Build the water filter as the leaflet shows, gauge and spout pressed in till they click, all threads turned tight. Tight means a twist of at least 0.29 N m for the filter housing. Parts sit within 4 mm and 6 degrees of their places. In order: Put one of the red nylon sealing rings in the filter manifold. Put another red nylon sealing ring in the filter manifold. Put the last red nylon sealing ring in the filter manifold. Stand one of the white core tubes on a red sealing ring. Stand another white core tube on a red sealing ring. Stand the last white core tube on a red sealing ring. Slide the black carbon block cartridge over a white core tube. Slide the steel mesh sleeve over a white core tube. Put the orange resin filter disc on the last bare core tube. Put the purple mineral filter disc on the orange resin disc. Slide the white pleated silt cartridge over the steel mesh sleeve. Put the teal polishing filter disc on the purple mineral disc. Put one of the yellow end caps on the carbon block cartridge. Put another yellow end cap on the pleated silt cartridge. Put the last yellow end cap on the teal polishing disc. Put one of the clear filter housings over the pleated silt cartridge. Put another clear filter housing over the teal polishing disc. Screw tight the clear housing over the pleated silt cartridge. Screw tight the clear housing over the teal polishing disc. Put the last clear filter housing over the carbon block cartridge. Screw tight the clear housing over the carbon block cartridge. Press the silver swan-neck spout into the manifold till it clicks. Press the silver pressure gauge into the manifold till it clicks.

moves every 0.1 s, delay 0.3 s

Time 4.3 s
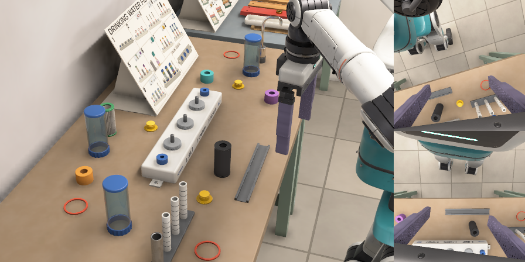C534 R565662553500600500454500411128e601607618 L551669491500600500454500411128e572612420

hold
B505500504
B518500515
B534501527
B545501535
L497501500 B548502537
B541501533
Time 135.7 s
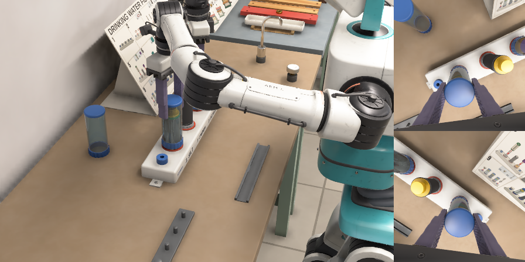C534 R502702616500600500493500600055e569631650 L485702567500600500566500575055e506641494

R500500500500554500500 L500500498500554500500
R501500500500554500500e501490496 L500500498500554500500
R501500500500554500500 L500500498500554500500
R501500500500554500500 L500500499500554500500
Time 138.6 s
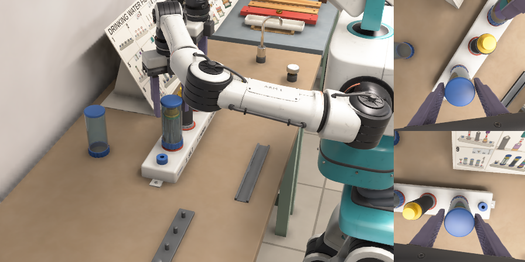C534 R502702616500600500527500596065e570628649 L485703566500600500588500547065e506642495

R500500500500447500500e500504502 L500500500500446500500
R500500500500447500500 L500500500499446500500
R500500500500446500500 L500500500499446500500
R500501500500446500500 L500500500500446500500
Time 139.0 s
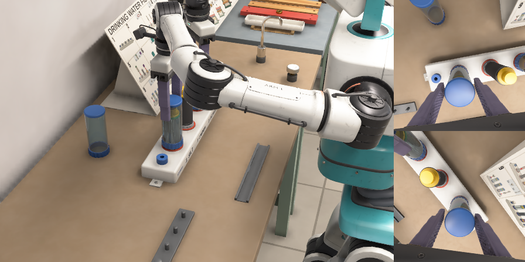C534 R502702616500600500448500585065e569632650 L485703566500600500526500597065e506641494

R500500500500450500500 L500500500500450500500
R500500500500469500500 L500500500500469500500
R500500500500489500500 L500500500500489500500
hold
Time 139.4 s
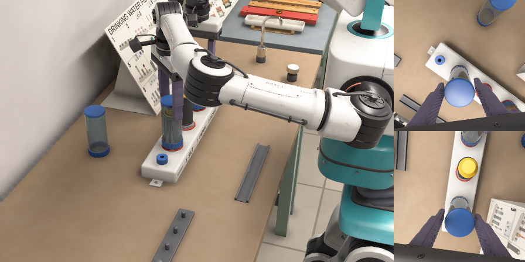C534 R502702616500600500402500521065e569635651 L485703566500600500447500585065e507639494

R500500500500500499480 L500500499500500500480
hold
L500500500
hold
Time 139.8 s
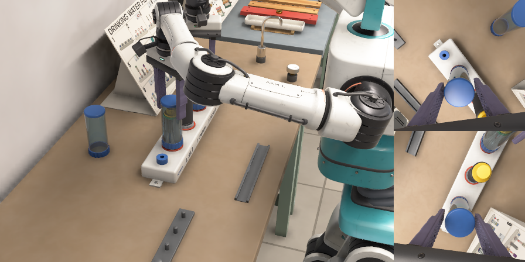C534 R502702616500600500400500502065e569636652 L485703566500600500432500573065e507639494

hold
hold
R501500500500504500500 L501500500500504500500
R501500500500523500500e502494499 L501500500500523500500
R501500500500544500500 L501500500500544500500
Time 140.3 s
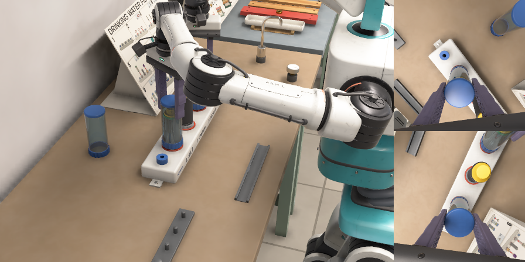C534 R502702616500600500400500502056e569636651 L485703566500600500432500573056e507639494

R500500500500553500500 L501500500500553500500
R500500500500554500500 L501500500500554500500
R501500500500554500500 L501500500500554500500
R501500500500554500500e502491498 L501500499500554500500
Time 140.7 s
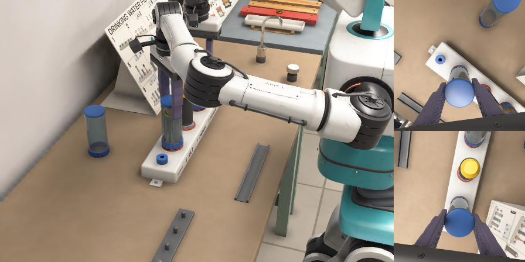C534 R502702616500600500407500536056e569634651 L485703566500600500461500592056e507640494

R500500500500554500500 L501500499500555500500
R500500500500554500500 L501500499500555500500
R500500500500554500500 L501500499500554500500e500500499
R501500500500554500500 L501500499500554500500
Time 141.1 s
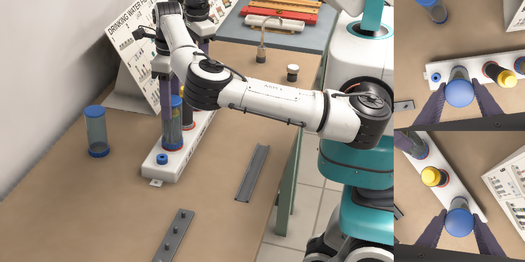C534 R502702616500600500463500593056e569631650 L485703567500600500540500592056e506642495

R501500500500554500500 L501500498500554500500
R500500500500554500500e500491495 L500500498500554500500
R500500500500554500500 L500500498500555500500
R501500500500555500500 L500500498500555500500
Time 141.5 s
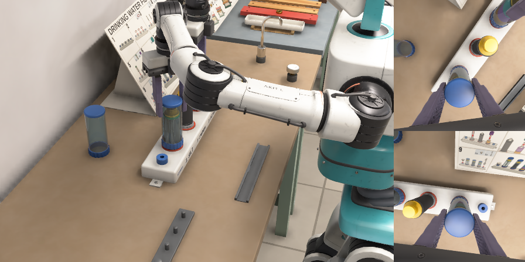C534 R502703616500600500543500590056e570628649 L485703567500600500595500532056e506642495

R501500500500554500500 L499500498500554500500
R501500500500554500500 L499500498500554499500
R501500500500554500500e500489493 L499500498500554499500
R501500500500550500500 L499500498500550499500
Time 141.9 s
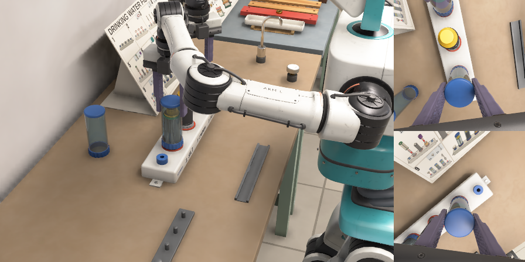C534 R502703616500600500596500530056e570625647 L485703567500600500588500452056e506644495

R501500500500531500500 L499500499500531499500
R501500500500511500500 L499500499500511499500
hold
hold
